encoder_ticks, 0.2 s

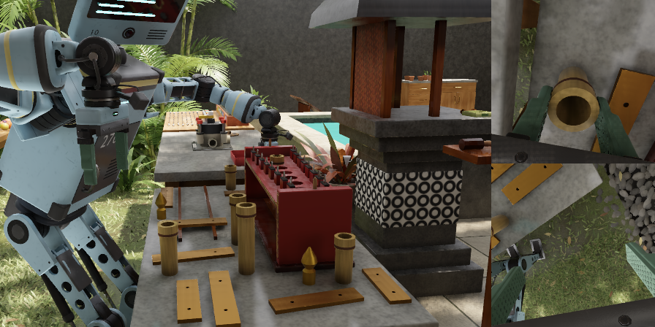R joints 52 108 -17 114 109 -92 17, 351 -507 303, 0 0 -100, 0 -100 0, 110. L joints 121 71 -116 85 94 -68 -148, 483 528 69, 0 0 -100, 35 -94 0, 45. Torso joints 402. Base. Camera 797 -1300 506, -22 95 -22, 98 22 -1
2644,3275,1858,3340,3284,1000,2246,110,3430,2861,724,3011,3115,1276,368,45,402,0,0,2048

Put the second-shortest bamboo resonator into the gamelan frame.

2645,3276,1857,3340,3284,1000,2246,110,3449,2864,713,3016,3118,1270,369,35,401,0,0,2048
